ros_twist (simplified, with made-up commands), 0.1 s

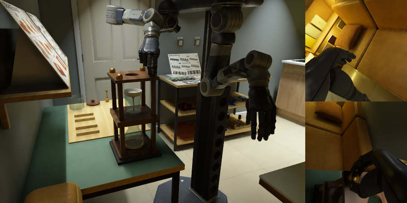R 389 128 384, 0 0 -100, 64 77 0, 17, tips 15 30 124, 24 62 125, 6 62 125, -9 41 57, -21 41 52. L 224 481 237, 0 0 -100, -70 -72 0, 96, tips 15 12 123, 21 -106 124, 4 -106 125, -13 -107 122, -28 -104 102. Base. Camera 853 857 547, -51 -80 -32, -85 53 0

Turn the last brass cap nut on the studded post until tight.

right_twist: {linear: {x: -0.001, y: -0.005, z: -0.002}, angular: {x: 0.01, y: 0.01, z: -1.90}}
right_gripper: {position: 0.003}
right_thumb: {thumb_x: 0.000, thumb_y: 0.000, thumb_z: 0.000}
right_index: {index_x: 0.000, index_y: 0.000, index_z: 0.000}
right_middle: {middle_x: 0.000, middle_y: 0.000, middle_z: 0.000}
right_ring: {ring_x: 0.000, ring_y: 0.000, ring_z: 0.000}
right_little: {little_x: 0.000, little_y: 0.000, little_z: 0.000}
left_twist: {linear: {x: 0.000, y: 0.000, z: 0.000}, angular: {x: 0.00, y: 0.00, z: 0.00}}
left_gripper: {position: 0.096}
left_thumb: {thumb_x: 0.000, thumb_y: 0.000, thumb_z: 0.000}
left_index: {index_x: 0.000, index_y: 0.000, index_z: 0.000}
left_middle: {middle_x: 0.000, middle_y: 0.000, middle_z: 0.000}
left_ring: {ring_x: 0.000, ring_y: 0.000, ring_z: 0.000}
left_little: {little_x: 0.000, little_y: 0.000, little_z: 0.000}
cmd_vel: {linear: {x: 0.000, y: 0.000}, angular: {z: 0.00}}
